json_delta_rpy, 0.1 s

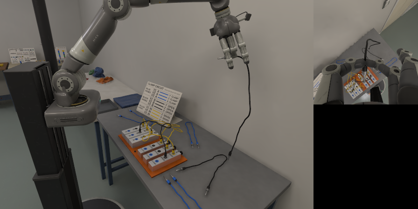R 796 -89 1498, 42 -5 -91, -31 -95 -9, 0, tips 0 -14 158, 30 95 176, 0 9 161, -30 95 176. Base. Camera 311 -843 1619, 17 90 -41, 99 -17 3

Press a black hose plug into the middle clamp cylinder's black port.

{"arm": {"position": {"x": -0.1, "y": -0.1, "z": 0.6}, "rotation": {"roll": -0.1, "pitch": -0.2, "yaw": 0.0}}}
